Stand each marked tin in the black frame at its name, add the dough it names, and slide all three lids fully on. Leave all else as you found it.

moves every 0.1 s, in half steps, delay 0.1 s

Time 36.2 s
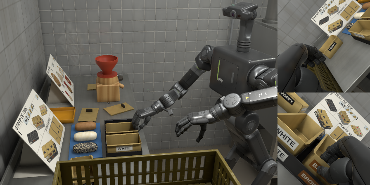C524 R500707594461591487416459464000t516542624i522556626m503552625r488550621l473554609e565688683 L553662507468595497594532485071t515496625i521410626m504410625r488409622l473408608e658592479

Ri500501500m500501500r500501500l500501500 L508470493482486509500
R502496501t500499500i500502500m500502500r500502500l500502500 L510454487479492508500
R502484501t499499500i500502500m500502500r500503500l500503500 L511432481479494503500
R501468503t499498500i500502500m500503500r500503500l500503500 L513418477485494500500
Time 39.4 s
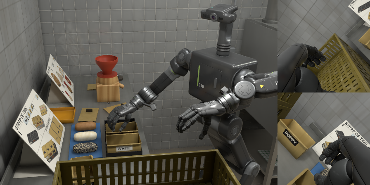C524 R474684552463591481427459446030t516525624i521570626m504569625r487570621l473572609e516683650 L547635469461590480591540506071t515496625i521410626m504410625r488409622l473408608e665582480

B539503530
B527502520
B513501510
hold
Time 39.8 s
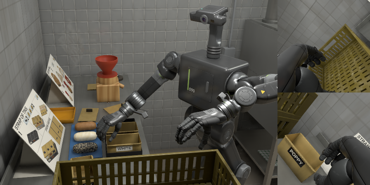C524 R466684532465591479431459440030t516525624i521570626m504569625r487570621l473572609e497683632 L545636455463590477591540513071t515496625i521410626m504410625r488409622l473408608e662582476

hold
hold
hold
hold
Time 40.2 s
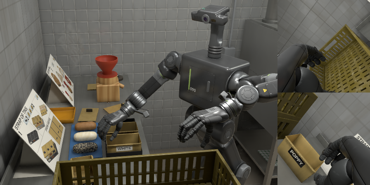C524 R467684534464591478431458440030t516525624i521570626m504569625r487570621l473572609e497683631 L547635457463590476590541513071t515496625i521410626m504410625r488409622l473408608e662582476

hold
hold
hold
R490500502501488498500
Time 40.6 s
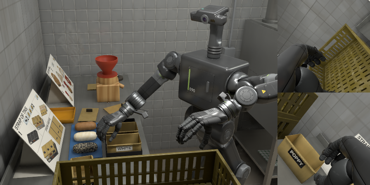C524 R466684533464591478431459440030t516525624i521570626m504569625r487570621l473572609e496683631 L546635456463590477590541513071t515496625i521410626m504410625r488409622l473408608e661582476

R480504500503476495500
R470508499503468493500
R466510497503464493500
R466510497503462493500
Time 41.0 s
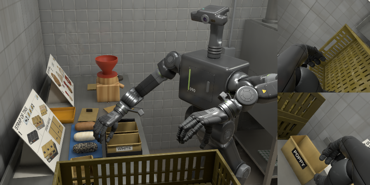C524 R462686532472593475441463428030t516525624i521570626m504569625r487570621l473572609e493679635 L546635456463590477590541513071t515496625i521410626m504410625r488409622l473408608e661582476

R466508497501462494500
R468510498501462494500
R466512497503460495500
R469512496502460496500
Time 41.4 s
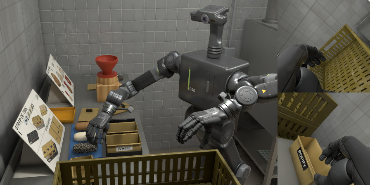C524 R455689531485594471465467412030t516525624i521570626m504569625r487570621l473572609e485667642 L546635456463590477590541513071t515496625i521410626m504410625r488409622l473408608e661582476

R466510497502462496500
R466512497501462498500
R467512496501462498500
R467514496499460497500
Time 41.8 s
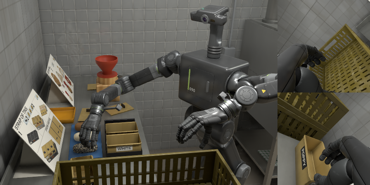C524 R450691530493595469486469406030t516525624i521570626m504569625r487570621l473572609e481662641 L546635456463590477590541513071t515496625i521410626m504410625r488409622l473408608e661582476

R469514496498460499500
R469516496498460499500
R469514495496462498500
R475512497496468498500
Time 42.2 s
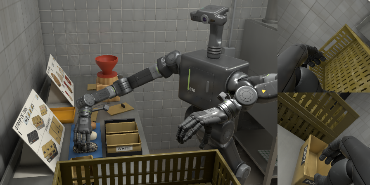C524 R442695529505594468515467407030t516525624i521570626m504569625r487570621l473572609e479661629 L546635456463590477590541513071t515496625i521410626m504410625r488409622l473408608e661582476

R483510499496476498500
R491504500497486501500
hold
hold
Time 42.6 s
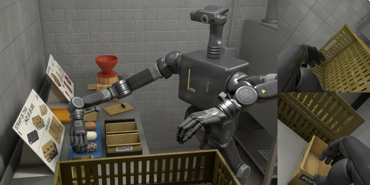C524 R440696529510594467525465410030t516525624i521570626m504569625r487570621l473572609e478661622 L546635456463590477590541513071t515496625i521410626m504410625r488409622l473408608e661582476

hold
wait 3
R503498503
hold
hold
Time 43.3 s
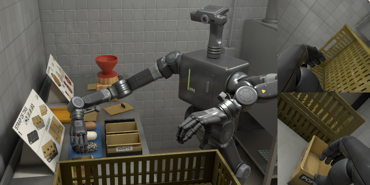C524 R440696529509594467525466410030t516525624i521570626m504569625r487570621l473572609e478661622 L546635456463590477590541513071t515496625i521410626m504410625r488409622l473408608e661582476

hold
R500510500
R500524500
R500542500501500498500
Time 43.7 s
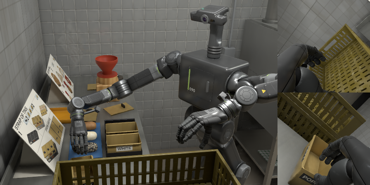C524 R440698529509594467525466410030t516525624i521570626m504569625r487570621l473572609e478661622 L546635456463590477590541513071t515496625i521410626m504410625r488409622l473408608e661582476

R499548502
R501542503
R501528503
R499512502
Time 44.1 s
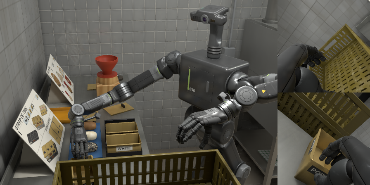C524 R440707529510594467525466409030t516525624i521570626m504569625r487570621l473572609e480664619 L546635456463590477590541513071t515496625i521410626m504410625r488409622l473408608e661582476

hold
hold
R502498501
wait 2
Rt499506500i500494500m500495500r500495500l500495500
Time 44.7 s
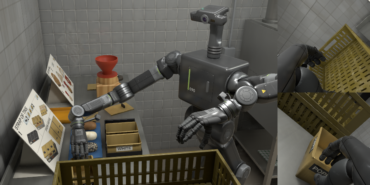C524 R440708529510594467525466409030t516525624i521570626m504569625r487570621l473572609e480665619 L546635456463590477590541513071t515496625i521410626m504410625r488409622l473408608e661582476

hold
Ri500493499l500495500
Rt500504500i500493499m500495500r500495500l500495500
Rt500504500i500494500m500495500r500495500l500496500
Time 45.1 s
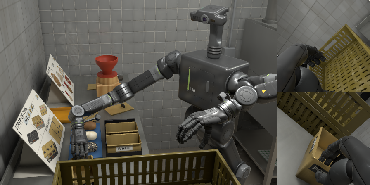C524 R440708529510594467525466409018t515530624i521563625m504564625r487565621l473567609e480665619 L546635456463590477590541513071t515496625i521410626m504410625r488409622l473408608e661582476

Rt500504500m500495500l500496500
Rt500504500i500496500m500495500r500495500l500496500
Rt500504500i500494500m500495500r500495500l500496500
Rt500504500m500495500r500495500l500496500
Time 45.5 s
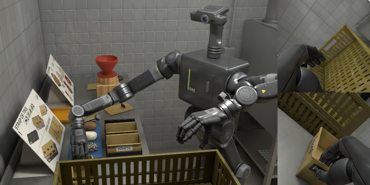C524 R440708529510594467525466409007t515535624i521557625m504558625r487559622l472561609e480665619 L546635456463590477590541513071t515496625i521410626m504410625r488409622l473408608e661582476

Rt500505500i500494500m500495500r500495500l500496500
Rt500499500m500495500r500495500l500496500
Rt501512496i499493497m501498499r500493500l500492500
Rt503526489i499485493m501496497
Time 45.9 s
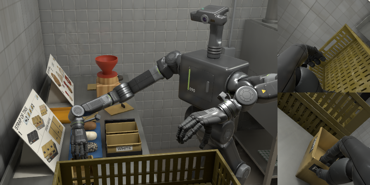C524 R440708529510594467525466409001t515536625i521552626m504552625r487553622l472556609e480664619 L546635456463590477590541513071t515496625i521410626m504410625r488409622l473408608e661582476

Rt505537481i498482490m501493495r501496498l501498500
Rr501495498l502498499
Ri496479490m500492496r501495498
R501488503r501496498
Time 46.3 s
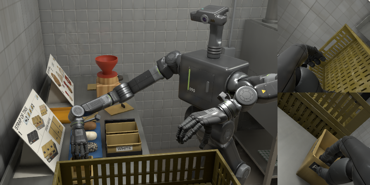C524 R440708529510594467525466409000t516540624i523553626m504552624r487550622l473553609e480664619 L546635456463590477590541513071t515496625i521410626m504410625r488409622l473408608e661582476

R501470503499500502500r501495498l500499500e491488514
R505448503499502502500t503533483i497478489e488482525
R522432501499504502500
R539420501498510499500
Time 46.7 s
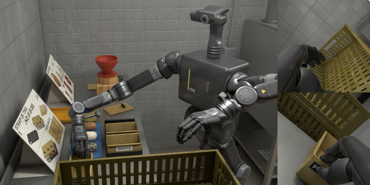C524 R441700529508594468524467409000t516540624i521553626m503551624r488549622l473552609e479662624 L546635456463590477591540513071t515496625i521410626m504410625r488409622l473408608e661582476

R555416501498518499500
R564414501498522499500
R566414500497522501500t502533483m501494497l500499500
R564418499496522500500
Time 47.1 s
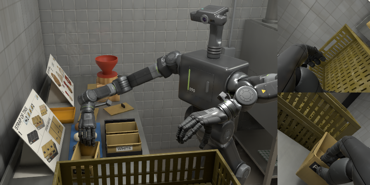C524 R452685529504594467513467407000t516540624i521553626m503551624r488549622l473552609e478659633 L546635456463590477590541513071t515496625i521410626m504410625r488409622l473408608e661582476

R558426498496520500500
R547440498497516501500
R533456500497512501500
R520474500497508501500t502532483i498477489l501498499
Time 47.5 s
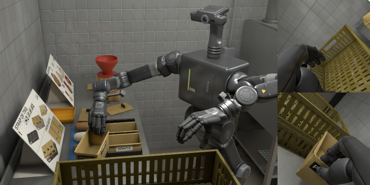C524 R462672528499594466501466406000t516540624i521553626m503551624r488549622l473552609e477654640 L546635456463590477590541513071t515496625i521410626m504410625r488409622l473408608e661582476

hold
hold
hold
hold
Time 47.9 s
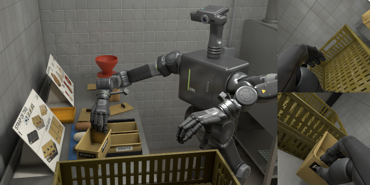C524 R464670528498594465499465406000t516540624i522553626m503551624r488549622l473551609e477654641 L546635456463590477590541513071t515496625i521410626m504410625r488409622l473408608e661582476

hold
B499499495
B498497487
B497495476
Rt501532483r501495497 B496493467
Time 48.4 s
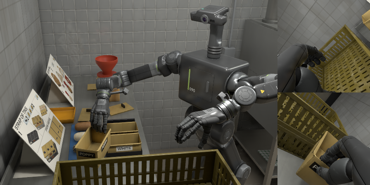C524 R463670530497594466497466406000t516540624i522553626m503551624r488549622l473551609e478654643 L544635457463590477591541512071t515496625i521410626m504410625r488409622l473408608e660582475

B494491457
B493489449
B491487441
B490485434
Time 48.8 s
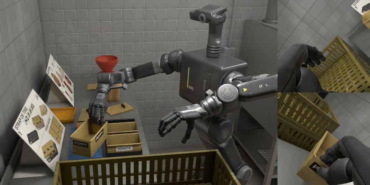C524 R458670549493594466486465407000t516540624i522553626m503551624r488549621l473551609e486654659 L530635467460590482591541501071t515496625i521410626m504410625r488409622l473408608e647582472

B489485429
B489484423
B488483419
Ri497477488m501495498r501496498 B488482417
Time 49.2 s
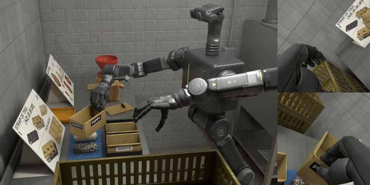C524 R454670584486594468468465412000t516540624i522553626m503551624r488549621l473551609e504654686 L508635489458590490590540482071t515496625i521410626m504410625r488409622l473408608e623582470

B487482414
B487482416
B487482417
B488483419
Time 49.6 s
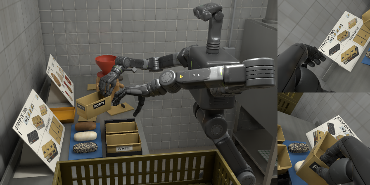C524 R459670625479594472447465422000t516540624i522553626m504551625r488549621l473551609e532654712 L488635520456590501583540461071t515496625i521410626m504410625r488409622l473408608e595582473

B488484421
B489484425
B490485432
B491487439
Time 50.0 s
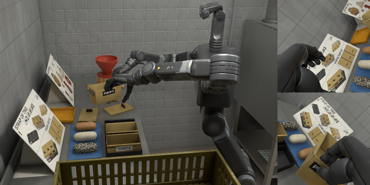C524 R474670665473594478429465438000t516540624i522553626m504551625r488549621l473551609e571654732 L476635556458590512570540442071t515496625i521410626m504410625r488409622l473408608e566582485

B492488445
B493490453
B495492463
R501496498 B496494473
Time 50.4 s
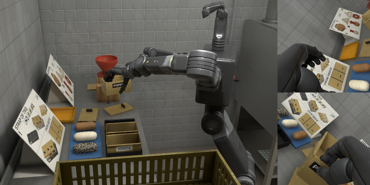C524 R487670685470594482422465449000t516540624i522553626m504551625r488549621l473551609e588654737 L474635577460590517562540432071t515496625i521410626m504410625r488409622l473408608e555582492

B498496483
B499499492
hold
Rt500532483l501500500
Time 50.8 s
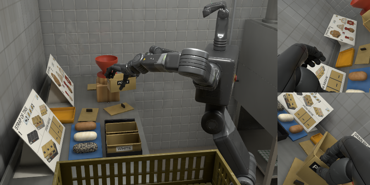C524 R493670693469594484419465453000t516540624i522553626m504551625r488549621l473551609e597654739 L474635585461590520558540429071t515496625i521410626m504410625r488409622l473408608e550582496

hold
hold
hold
R503498484
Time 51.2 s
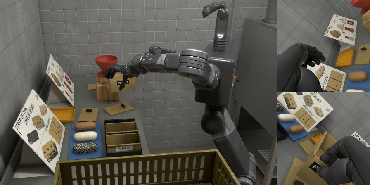C524 R493670692469594484419465453000t516540624i522553626m504551625r488549621l473552609e597654739 L473635585461590520558541429071t515496625i521410626m504410625r488409622l473408608e550582496

R503500464500502500500
R503504435501506498500
R504504416501508498500
R504506396501508498500
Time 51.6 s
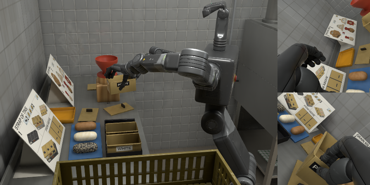C524 R493671686470594485417466455000t516540624i522553626m504551625r488549621l473552609e594655737 L474635585461590520558541429071t515496625i521410626m504410625r488409622l473408608e550582496

R504506392501508498500
R504508392501508498500
R505508390501508498500
R505508390501508498500
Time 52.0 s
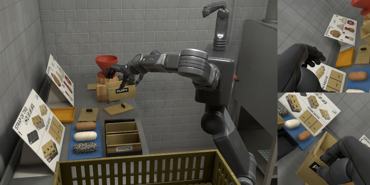C524 R494673664472595488414469459000t516540624i522553626m504551625r488549622l473552609e583661729 L473635585461590520558541429071t515496625i521410626m504410625r488409622l473408608e550582496

R504508392501508498500
R504508392499508497500
R505506394499508497500t499531484i497476488m501496498r500495497l500499499
R504506405501508498500
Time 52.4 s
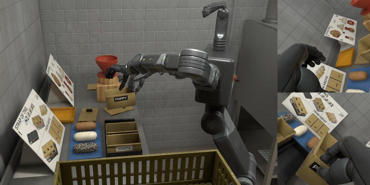C524 R494675641474596489411472464000t516540624i522553626m504551625r488549622l473552609e570668714 L473635585461590520558541429071t515496625i521410626m504410625r488409622l473408608e550582496

R506504419501508498500e456506433
R505502445e471500453
R504498467500502500500
R501498487
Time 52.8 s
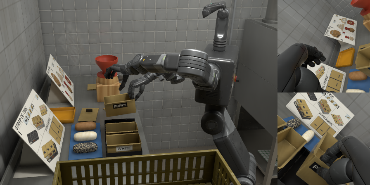C524 R495677624475597491409474469000t515540624i521553626m505551625r487549621l473552608e562670701 L473635584461590520558541429071t515496625i521410626m504410625r488409622l473408608e550582496

hold
hold
hold
hold
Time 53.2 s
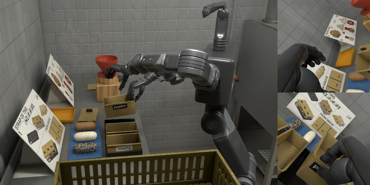C524 R495677622476597491408474469000t515540624i521553626m505551625r487549621l473552608e561670699 L474635585461590520558541429071t515496625i521410626m504410625r488409622l473408608e550582496

hold
R502512501497500501500
R501528498494502499500
R501544498
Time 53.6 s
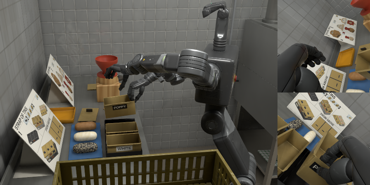C524 R494679622476597490408474469000t515540624i521553626m505551625r487549621l473552608e561671699 L473635585461590520558541429071t515496625i521410626m504410625r488409622l473408608e550582496

R500548500
R501540503500500500500
R502526501
R502510501r502494497l500500501
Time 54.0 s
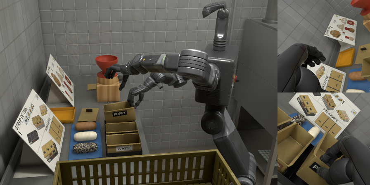C524 R494688622477597489408475471000t515540624i521553626m505551625r487549621l473552608e566676699 L473635585461590520558541429071t515496625i521410626m504410625r488409622l473408608e550582496

R502502501
hold
Rm500496498l501498499
hold
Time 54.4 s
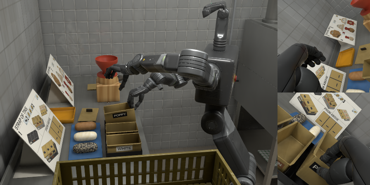C524 R494689622477597489408475471000t515540624i521553626m505551625r488549621l473552609e566676699 L473635585461590520558541429071t515496625i521410626m504410625r488409622l473408608e550582496

hold
R501496503
R501494503
hold
hold
